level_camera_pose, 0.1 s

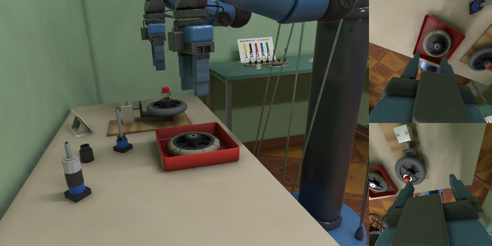R -90 127 892, 0 100 -1, -19 1 98, 93. L 13 133 572, 0 100 0, -42 0 91, 54. Base. Camera 298, -2 35 94, 100 6 0
R478532473500600499481501598093 L503533393500600500458500591054 B500500500

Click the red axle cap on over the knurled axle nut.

R474531484500600499467501594094
